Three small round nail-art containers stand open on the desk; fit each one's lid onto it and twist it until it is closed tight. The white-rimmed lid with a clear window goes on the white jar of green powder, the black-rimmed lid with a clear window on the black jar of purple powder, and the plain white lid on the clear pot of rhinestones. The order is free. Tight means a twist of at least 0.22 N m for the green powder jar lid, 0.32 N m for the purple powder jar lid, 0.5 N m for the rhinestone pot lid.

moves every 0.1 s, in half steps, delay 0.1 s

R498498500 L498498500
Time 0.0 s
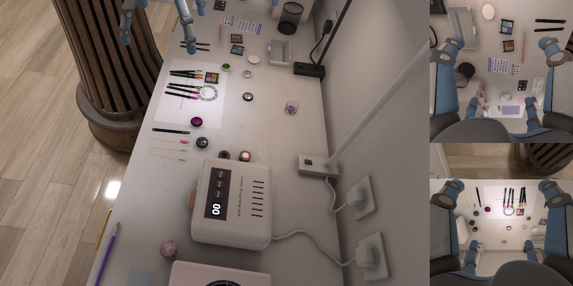C557 R473606398500600500579500562195t500390679i609500679m500609679r391500679e368542392 L537626491500600500421500438196t500610679i610500679m500390679r390500679e487560582

R498504500 L498502500
R496516501e502516500 L496514501e501518496
R496530501e502534500 L496530501e502536498
R498542502e502544500 L498542500e501544496
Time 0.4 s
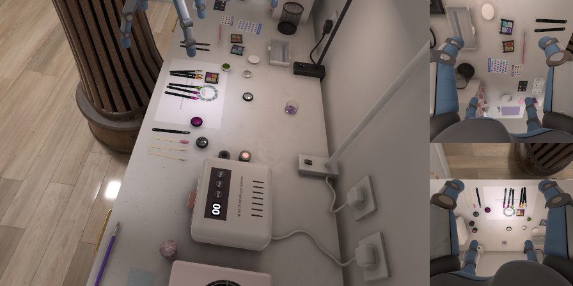C557 R472609398500600500578500562195t500390679i609500679m500609679r391500679e368543392 L537629491500600500421500438196t500610679i610500679m500390679r390500679e487561582

R498550500e502544502 L500550500e499544494
R498550500e500542502 L498550500e499544494
R496542501e502540500 L496540501e499542496
R496538501e502538500 L497536503e502540498
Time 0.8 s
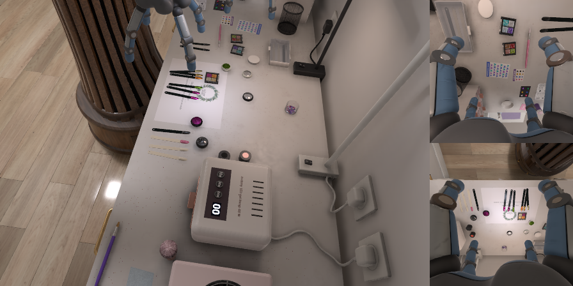C557 R473619398500600500578500562195t500390679i609500679m500609679r391500679e368553392 L537640490500600500421500438196t500610679i610500679m500390679r390500679e487571582

R496536501e502538500 L498538502e502540498
R498534500e502538498 L498536500e501542496
R498536500e503538497 L498534498e501542496
R498530500e503538497 L498530500e503540495
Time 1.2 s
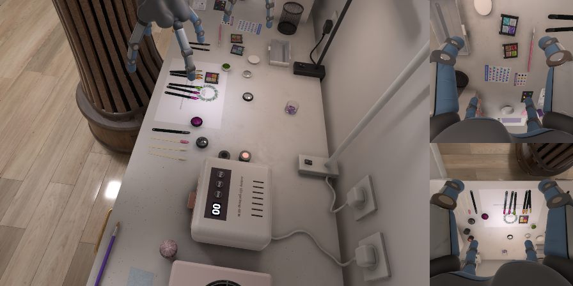C557 R472628398500600500579500562195t500390679i609500679m500609679r391500679e368561392 L537648491500600500421500438196t500610679i610500679m500390679r390500679e487580582

R498518500e503526497 L498516500e503530497
hold
hold
hold
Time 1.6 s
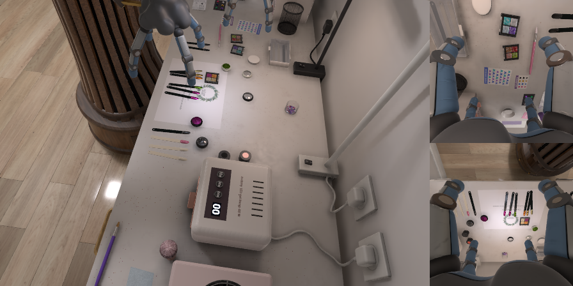C557 R473631398500600500579500562195t500390679i609500679m500609679r391500679e369567392 L537651490500600500421500438196t500610679i610500679m500390679r390500679e487586582

hold
hold
L498500500e490508490
Le471518480
Le461524470
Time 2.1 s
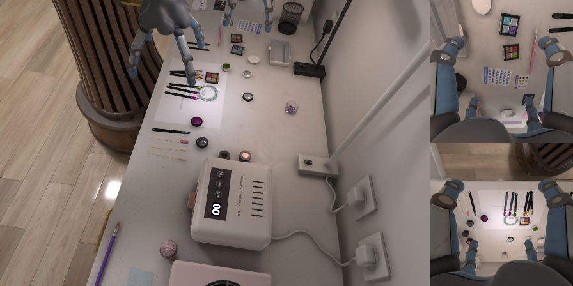C557 R472631398500600500579500562195t500390679i609500679m500609679r391500679e369567392 L537651491500600500421500438196t500610679i610500679m500390679r390500679e486586582

R496498501 Le458524466
Le460522466
Le462518465
Le462518465
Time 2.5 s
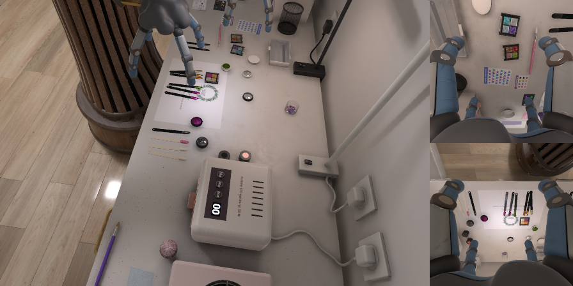C557 R472631398500600500579500562195t500390679i609500679m500609679r391500679e368567392 L537651491500600500421499438196t500610679i610500679m500390679r390500679e477591576

Le464516465
Le468514464
Le470512466
Le472512467
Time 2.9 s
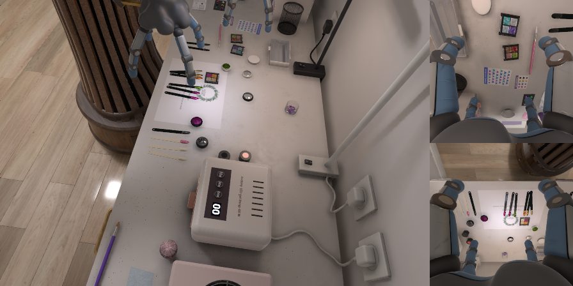C557 R472631398500600500579500562195t500390679i609500679m500609679r391500679e368567392 L537651491500600500421500438196t500610679i610500679m500390679r390500679e469594569

Le474510467
Le475508469
Le477508470
Le482508473
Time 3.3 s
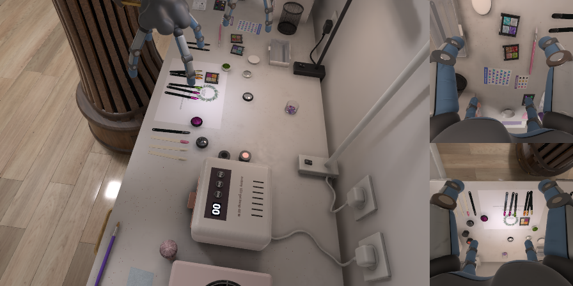C557 R472631398500600500579500562195t500390679i609500679m500609679r391500679e368567392 L537651490500600500421500438196t500610679i610500679m500390679r390500679e464596563

Le482506473
Le484504475
hold
hold
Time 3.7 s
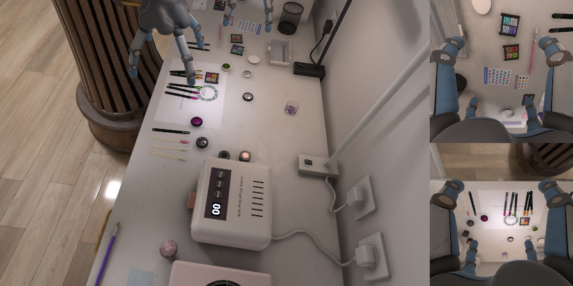C557 R472631398500600500579500562195t500390679i609500679m500609679r391500679e368567392 L537651491500600500421500438196t500610679i610500679m500390679r390500679e460597559

hold
R487502507508500488500t500505500i495500500m500495500r505500500 L490488473492490510500t500495500i495500500m500505500r505500500
R475504509516500478500t500510500i490500500m500490500r510500500 L480480447486478521500t500489500i489500500m500511500r511500500
R473506508521500475500t500511500i489500500m500489500r511500500 L475474432485476526500t500489500i488500500m500512500r512500500
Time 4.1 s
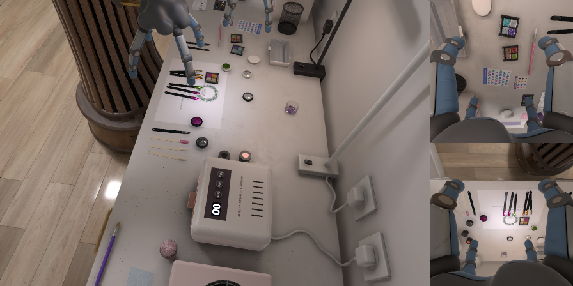C557 R472632399503600502578496562195t500392679i608500679m500608679r392500679e365568393 L536651488497600497423496436196t500608679i608500679m500392679r392500679e460597556

R475504505523500473500t500509500i489500500m500489500r511500500 L476474427486476528500t500491500i489500500m500511500r511500500
R478504505523500473500t500506500i489500500m500489500r511500500 L480478427486476530500t500494500i489500500m500511500r511500500
R482502504521500473500t500505500i489500500m500489500r511500500 L482480426486478530500t500495500i489500500m500511500r511500500
R485502505519500475500t500506500i489500500m500489500r511500500 L484480428489482527500t500495500i489500500m500511500r511500500
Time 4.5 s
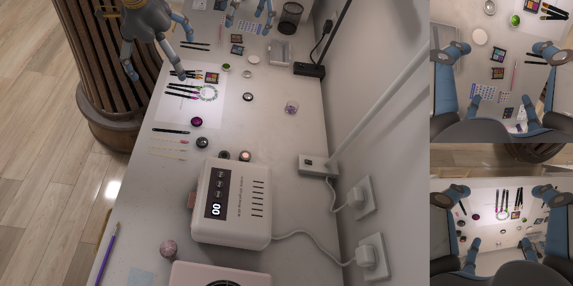C557 R467633400523596518575471559169t500405679i593500679m500593679r407500679e348576402 L531645472478596484440474424169t500595679i593500679m500407679r407500679e462598540

R487500505519500475500t500507500i489500500m500489500r511500500 L487482431491484524500t500493500i489500500m500511500r511500500
R490500502516500480500t500508500i489500500m500489500r511500500 L491488441494490520500t500492500i489500500m500511500r511500500e524492452
R492500502511500485500t500508500i489500500m500489500r511500500 L495492456497494513500t500491500i489500500m500511500r512500500e527494472
R494500501510500488500t500509500i489500500m500489500r511500500 L498494462498496511500t500491500i488500500m500512500r512500500e528492480
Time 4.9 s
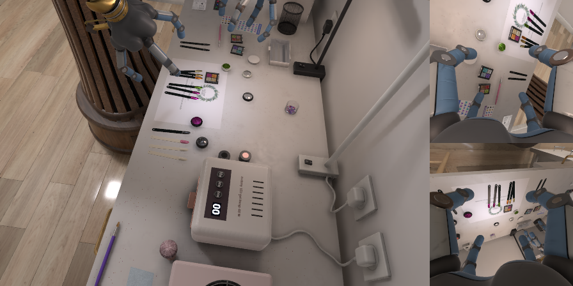C557 R465633401540586531568450554147t500413679i580500679m500580679r420500679e339580412 L528642456463589475455459420147t500587679i580500679m500421679r420500679e465596527

R495500503510500490500t500509500i489500500m500489500r511500500 L498494464498498511500t500491500i488500500m500512500r512500500e526492478
R493500504512500487500t500509500i488500500m500488500r512500500 L500496463498498509500t500491500i488500500m500512500r512500500e525492474
R490500502515500483500t500509500i488500500m500488500r512500500 L501496447499504506500t500491500i488500500m500512500r512500500e535486462
R490500500518500478500t500509500i488500500m500488500r512500500 L503496436504514501500t500490500i488500500m500512500r512500500e545480453
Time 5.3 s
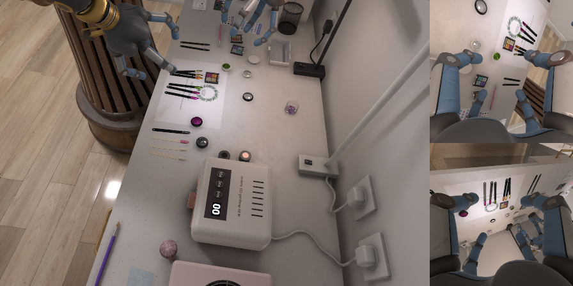C557 R464633402548579538562439549123t500424679i567500679m500567679r434500679e335583417 L527641448456586473461455420121t500575679i565500679m500435679r435500679e471595522

R492502500518500478500t500511500i487500500m500487500r513500500 L507498447509520494500t500488500i488500500m500512500r512500500e549480461
R492502500516500478500t500512500i487500500m500487500r513500500 L507502466512524487500t500488500i487500500m500513500r513500500e546484476
R492500502516500480500t500512500i487500500m500487500r513500500 L508504478511528485500t500488500i487500500m500513500r513500500e544484484
R492500502517500482500t500513500i487500500m500487500r513500500 L506504489511528485500t500487500i487500500m500513500r513500500e543486493
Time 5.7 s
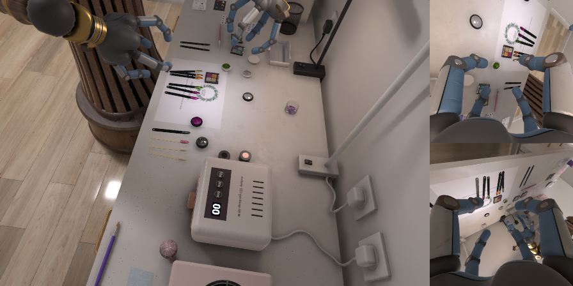C557 R463633401560565547551424540094t500438679i551500679m500551679r449500679e332586424 L529641436456589485448462424093t500561679i551500679m500449679r449500679e481591514

R495498503514500481500t500513499i488500499m500488499r512500499 L503506495513526485500t500487500i488500500m500512500r512500500e543486499
R494500501514500481500t500513499i494500499m500494499r506500499 L502504498513526485500t500487500i494500500m500506500r506500500e544486503
R494500501513500485500t500513500i496500500m500496500r504500500 L500502500512524487500t500487500i495500500m500505500r505500500e547484508
R496500501511500485500t500502500i498500500m500498500r502500500 L499502504512522489500t500496499i493500498m500507498r507500498e549484510
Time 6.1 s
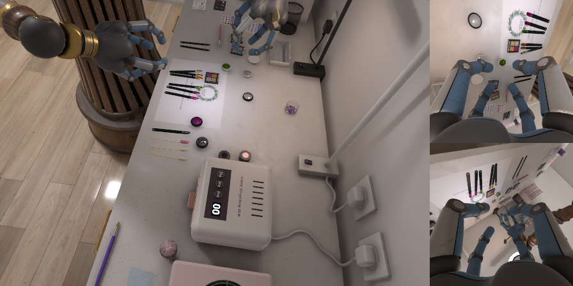C557 R462632402568549554539413531064t500454679i538500679m500538679r462500679e333588430 L530643435465594503429476433063t500545679i537500679m500463679r463500679e490588514

R496500501513500485500t500506497i486500495m500486495r514500495 L497504507512522489500t500488495i479500491m500521491r521500491e549482508
R496500501514500481500t500503500i499500500m500499500r501500500 L495504507514526487500t500496500i500500499m500500499r499500500e550480506
R494500501516500478500t500506498i493500497m500493497r507500497 L496506509515530486500t500491497i492500496m500508496r508500496e554476503
R494500501519500475500t500515494i482500491m500482491r518500491 L501514512511530483500t500503502i511500504m500489504r489500504e534484507
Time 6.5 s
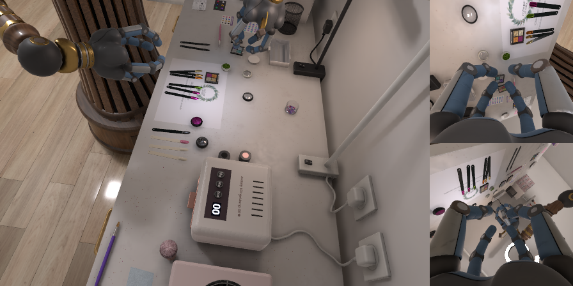C557 R462632401574535558527406522048t500462677i530500677m500530677r470500677e336590433 L530644436476595518417489446038t500533677i524500674m500476674r476500675e500584516

R494500501521500473500t500500501i505500502m500505502r495500502 L507520515502530479500t500502501e505500515
R494500499521500473500t500500501i501500501m500501501r499500501 L511528512489524480500
R496500501521498475500t500493504i514500506m500514506r486500506 L517532511480516482500
R498500502515498483500 L523530503471506488500i501500501m500499501
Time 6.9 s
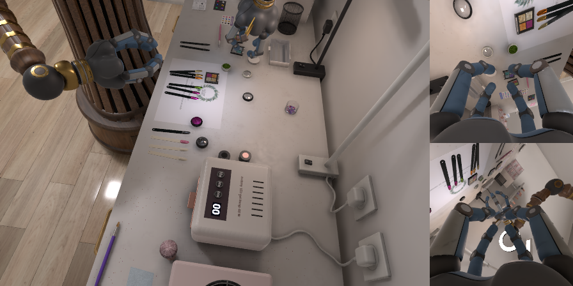C557 R461631401578510561508401507042t500467677i528500676m500528676r472500676e342591434 L533649439495597523407503465049t500535678i534500678m500466678r466500678e502585521

L528528496464494495500
Ri503500501r497500501 L522518495471492498500
R498498502 L510504498
hold
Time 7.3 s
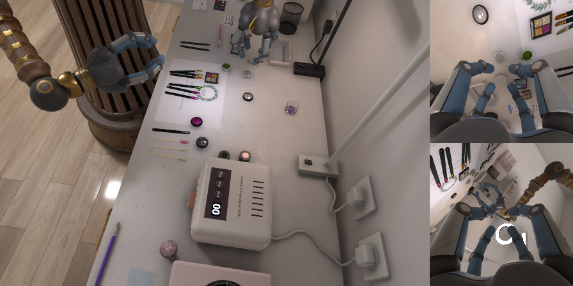C557 R461631401578500562500400500051t500464678i535500679m500535679r465500679e345591432 L538654438500600501407501464050t500535678i535500679m500465679r465500679e492590530

hold
hold
R498498502
hold
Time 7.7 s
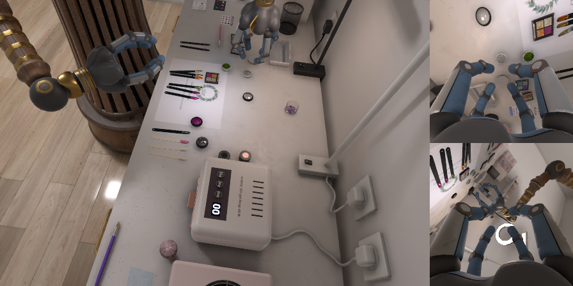C557 R461631401578500562500400500051t500464678i535500679m500535679r465500679e345591432 L538655437501600500407501463050t500535678i535500679m500465679r465500679e491591530

R497496505 L497498505
hold
hold
hold
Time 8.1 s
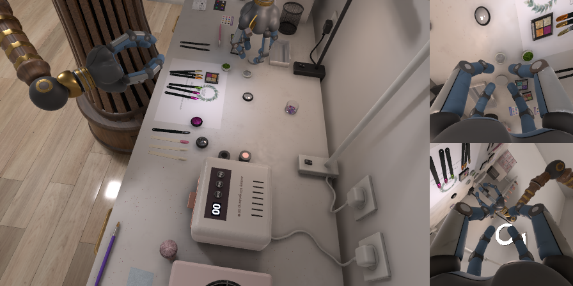C557 R460631401578500562500400500051t500464678i535500679m500535679r465500679e345591433 L538654438501600500407501463050t500535678i535500679m500465679r465500679e491591531

L500498502
R498496502
Re496510499 L498496502e510506500
Re494518499 Le510514500
Re494522501 Le510520498
Re495526503 Le512520497
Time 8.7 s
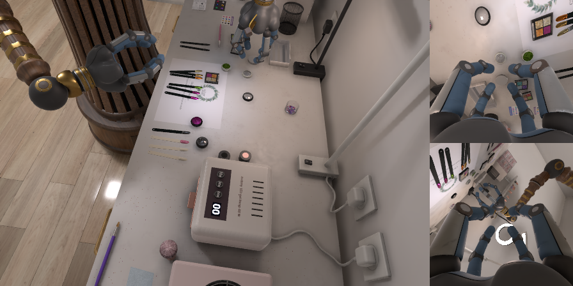C557 R460631401578500562500400500051t500464678i535500679m500535679r465500679e344593434 L538654438501600500407501463050t500535678i535500679m500465679r465500679e491593531

Re495530505 Le512524497
Re493534506 Le511528496
Re493538506 Le513532495
Re493540506 Le515534495
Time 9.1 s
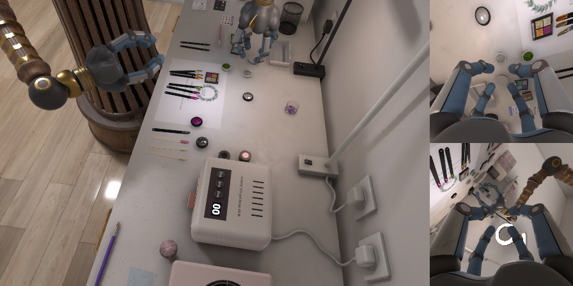C557 R460631401578501562501400500051t500464678i535500679m500535679r465500679e342600435 L538654438501600500407501463050t500535678i535500679m500465679r465500679e493598531

Re495540503 Le517534494
Re495540503 Le517532494
Re494540501 Le519532494
Re494540499 Le519532494
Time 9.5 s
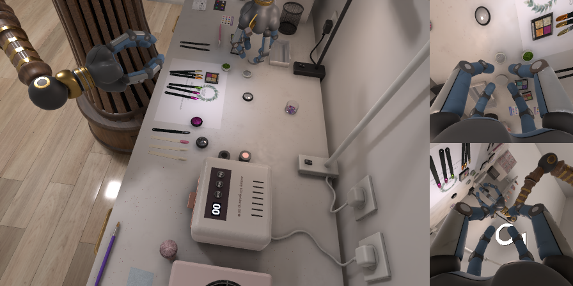C557 R460631401578501562501400500051t500464678i535500679m500535679r465500679e341609437 L538654438501600500407501463050t500535678i535500679m500465679r465500679e495606530

Re494540499 Le519532492
Re494540499 Le519532492
Re495536497 Le519530492
Re495532497 Le517524492
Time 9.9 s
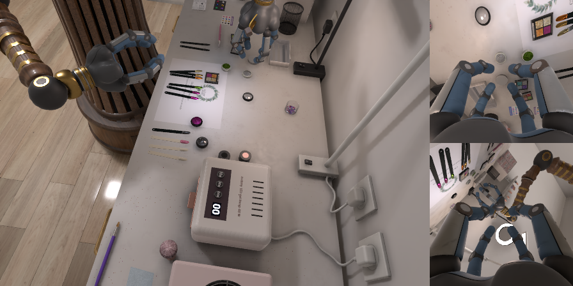C557 R460631401578501562501400500051t500464678i535500679m500535679r465500679e339618438 L538654438501600500407501463050t500535678i535500679m500465679r465500679e498614529

Re497526497 Le515520495
R498500502e497522497 L500500502e522512499
Re497518497 Le530504506
Le528500506
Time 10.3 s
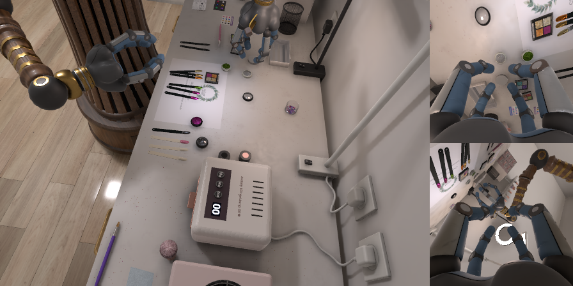C557 R460631401578500562500400500051t500464678i535500679m500535679r465500679e338625438 L538654438501600500407501463050t500535678i535500679m500465679r465500679e501619529

hold
L498500502
hold
hold
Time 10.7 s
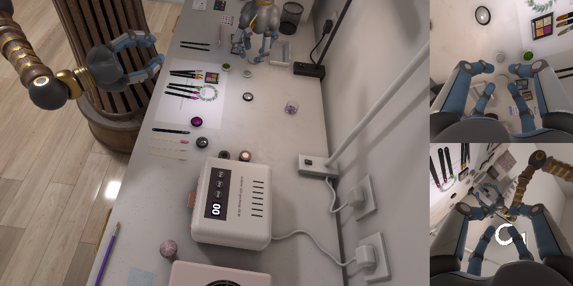C557 R460630401578500562500400500051t500464678i535500679m500535679r465500679e338626437 L538654438501600500407501463050t500535678i535500679m500465679r465500679e505619530

hold
L492530483
L487558468498500502500
L488566474e494504491
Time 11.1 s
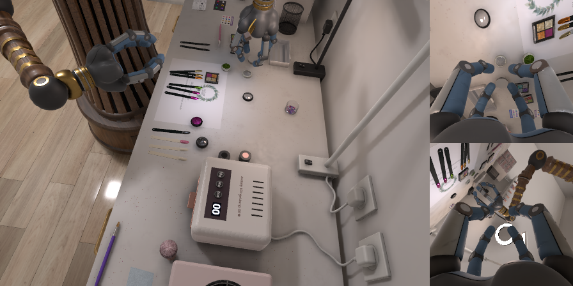C557 R460630401578500562500400500051t500464678i535500679m500535679r465500679e338626438 L537659435500600500407500463050t500535678i535500679m500465679r465500679e504619529

L493560487e494504499
L497546497
L498528500
R498500502 L498512502
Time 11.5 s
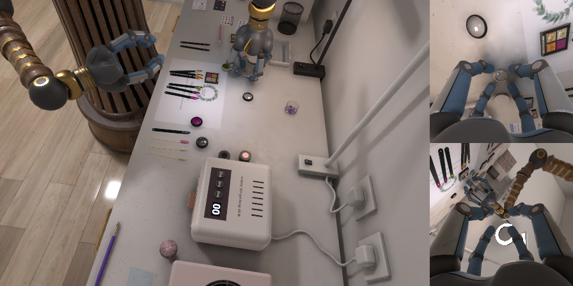C557 R460631401578500562500400500051t500464678i535500679m500535679r465500679e338626438 L536671432499600500407499463050t500535678i535500679m500465679r465500679e502620528

L498506502
hold
hold
L498500500r500500501
L498496500t500500501m500499501
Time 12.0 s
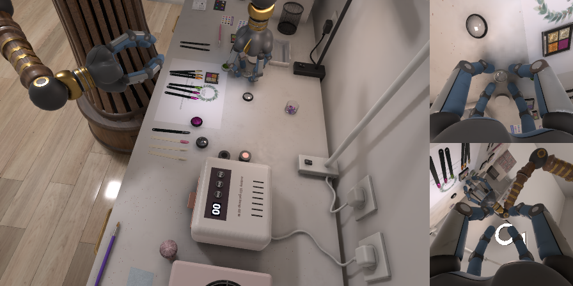C557 R460631401578500562500400500051t500464678i535500679m500535679r465500679e338626437 L536671432500600500407500463050t500535678i535501679m500466679r465500678e501621529

L498494502
hold
hold
hold
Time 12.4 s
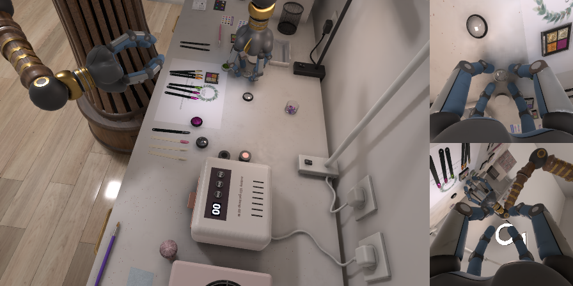C557 R460631401578500562500400500051t500464678i535500679m500535679r465500679e338626437 L536670432500600500407499463051t500535679i535500679m500465679r465500679e502621528

Lt500493500i494500500m500507500r507500500
Lt500488500i489500500m500513500r512500500
Lt500487499i488500499m500514499r513500499
Lt500491499i487500499m500513499r512500499
Lt500494499i494500499m500507499r507500499
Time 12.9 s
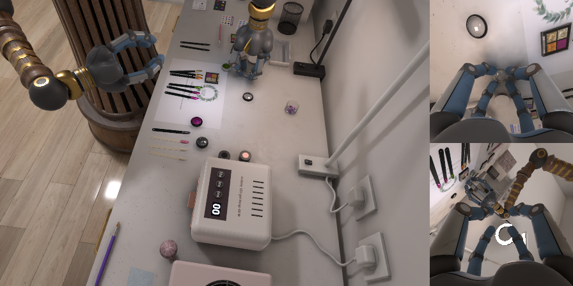C557 R460631401578500562500400500051t500464678i535500679m500535679r465500679e338626437 L536670432500600500407499463030t500524679i526500679m500475680r475500680e502621528

Lt500499499i499500499m501503498r501500499
Lt500497498i496500497m501506496r505500497
Lt500497498i495500497m500507496r506500496
Lt500495498i492500497m500508497r508500497
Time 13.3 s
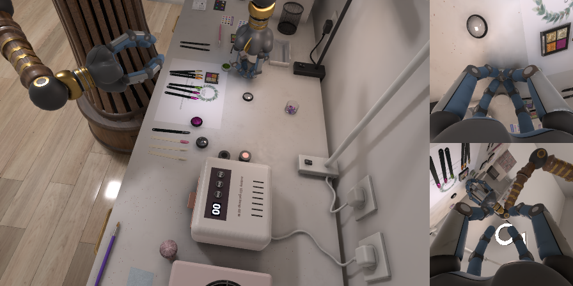C557 R460631401578500562500400500051t500464678i535500679m500535679r465500679e338626437 L536670432500600500407499463019t500520678i521500678m500481678r480500678e502621528

Lt500494498i491500496m500508496r509500496
Lm500509496
Lt500494497
hold
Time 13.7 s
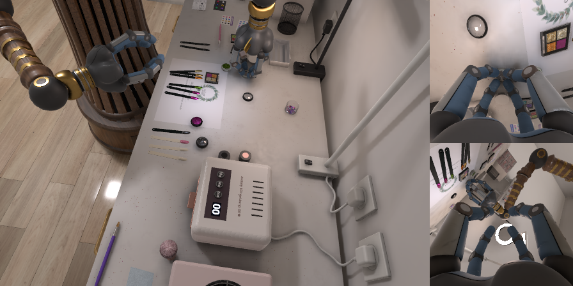C557 R460631401578500562500400500051t500464678i535500679m500535679r465500679e338626437 L536670432500600500407499463017t500519678i521500678m500482678r481500678e502621528

L498494502
L497476505
L489452517493506506500
L477428536484516512500
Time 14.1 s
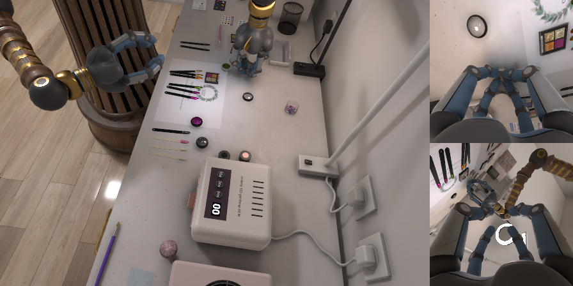C557 R460631401578500562500400500051t500464678i535500679m500535679r465500679e338626437 L536668432499600500407499463017t500519678i521500678m500482678r481500678e502621528

L467438554477522515500e455526549
L463472563473526516500
L460500562473526516500
L470518541480518512500
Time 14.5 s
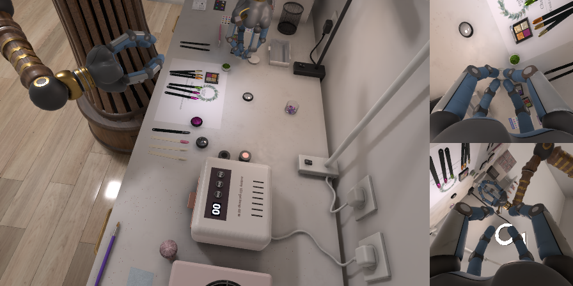C557 R460631401578500562500400500051t500464678i535500679m500535679r465500679e338627438 L529656442489598484403486479017t500519678i520500678m500482678r481500678e490626538

L484532520490510508500
L493526508
Lt500499500r503500499
Lt500503503i504500504m500494504r495499504
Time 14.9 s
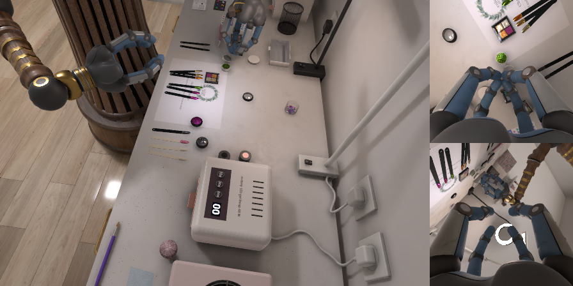C557 R460631401578500562500400500051t500464678i535500679m500535679r465500679e338626437 L525661447480595475403477490005t500514675i514500675m500489675r488501675e475631539

Lt500504502i504500502m500496502r497499502
Lt500499500i498500500m500502500r503499499
Lt500502501i503500501m500497501r498500501
Lt500498500i498500500m500501500r502500500
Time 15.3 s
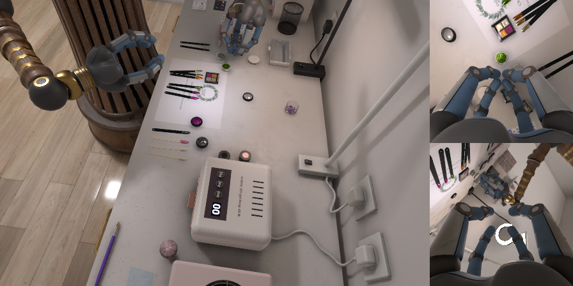C557 R460631401578500562500400500051t500464678i535500679m500535679r465500679e338626437 L525661447481595476403478490011t500516677i516500677m500486677r486500677e476631539

Lt500496498i495500497m500505497r505500497
Li492500496m500508496r508500496
Lt500503501i503500502m500496502r496500502
Lt500504503
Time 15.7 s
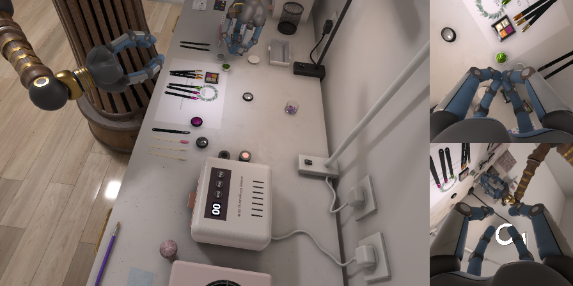C557 R460631401578500562500400500051t500464678i535500679m500535679r465500679e338626437 L525661447481595476403478490005t500513676i513501675m500489676r488500676e476631539

Li504499503
Lt500501501
R501498504498500500500t500501500i499500500r501500500 L501496504t500503500i503500501m500496501r496500501
R516502517486500511500t500502499i496500498m500496498r504500498 L509478521498502502500t500508500i508500501m500491501r491500501
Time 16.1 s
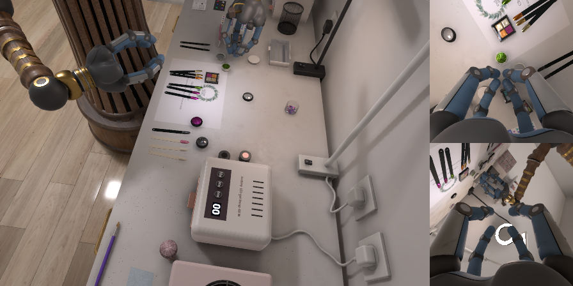C557 R460631401578500562500400500051t500464678i535500679m500535679r465500679e338626437 L525661447481595476403478490014t500517679i517500679m500484678r484500678e476631539

R533504532470500523500t500501500i499500500m500499500r501500500 L519456539497502505500t500513500i513500500m500486500r486500500
R537504539467498526500 L524454546497502507500t500514500i515500500m500485500r485500500e541490530
R532504534472498522500t500500501m500502501 L522468544497502507500t500510500e551488546
R528504527478498519500 L522482546497502507500e545488550
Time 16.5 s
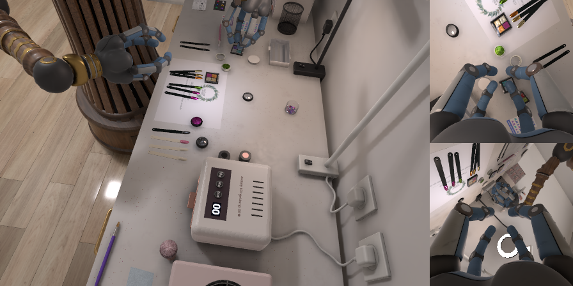C557 R466632406576521561513402517049t500465678i534500679m500534678r466500679e336625434 L528654454478594474404475492039t500530679i528500679m500471678r472500679e480630542

R526502525479498517500 L520486545497502507500e541486546
R524502526479498515500 L519486543499502506500e538484545
R527504529479498515500 L522484546497504507500e536484545
R537508537474496520500e527492465 L529484559496504509500e538480555
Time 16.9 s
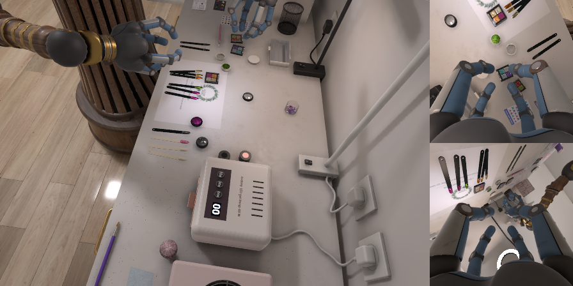C557 R472634412571541557526409534050t500465679i534500679m500535679r466500679e336622427 L533650463473593473405471493050t500535679i535500679m500466679r466500679e487627553

R546508543469496525500 L533484569496504509500e545472568
R549508545467496526500 L535484568496504509500e547466576
R544508544470494523500 L529488557498502509500e543466566
R542508542474494522500 L520492547497502507500e537470557
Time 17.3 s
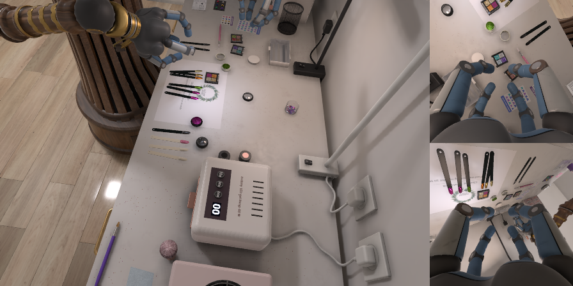C557 R481637420559565548539425553050t500465679i534500679m500535679r466500679e343619417 L539647477467590471406465497050t500535679i535500679m500466679r466500679e495622567

R541510540474494522500 L517492539497502505500e532470552
R541510540476494520500e579462440 L515492534497502505500e528472543
R541512540476492520500e585452439 L508496519e517482521
R543512540478492519500e597442436
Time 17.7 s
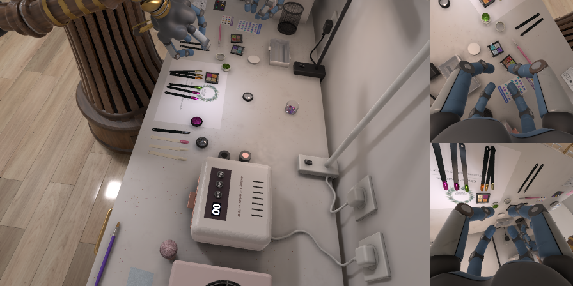C557 R491640429544582536547444569050t500465679i534500679m500535679r466500679e359611403 L544646486463588470408461499050t500535679i535500679m500466679r466500679e502615579

R544512542478492519500e606442451
R542514542478492519500e613450474
R545516546478492519500
R547518547478490521500
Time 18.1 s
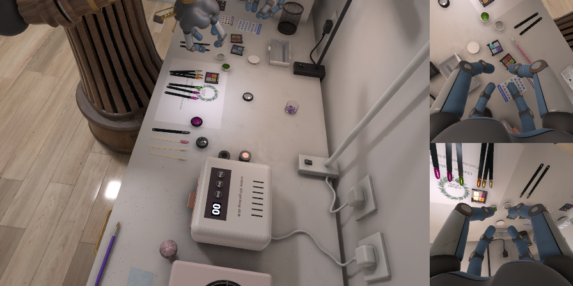C557 R500644437528593523549465580050t500465679i534500679m500535679r466500679e382599392 L544646486462588470408461500050t500535679i535500679m500466679r466500679e502615580

R549518547480490521500e627444509
R549524547480490521500e629428511
R549532547480490521500e628434532
R546536543483492518500
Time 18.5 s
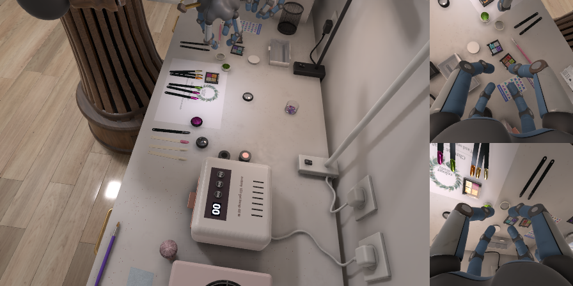C557 R511649447511599509547487587050t500465679i534500679m500535679r466500679e410587394 L544646486463588470408461500050t500535679i535500679m500466679r466500679e502615580

R530536533488494511500
R514528515493496506500 L496496501
R501512504
hold
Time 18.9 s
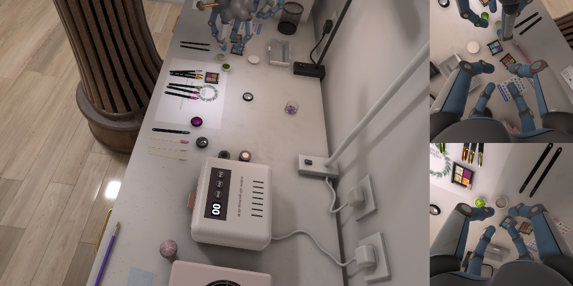C557 R518657454499600500543501590050t500465679i534500679m500535679r466500679e427581404 L544646486462588470408461500050t500535679i535500679m500466679r466500679e502615580

hold
hold
hold
hold
hold
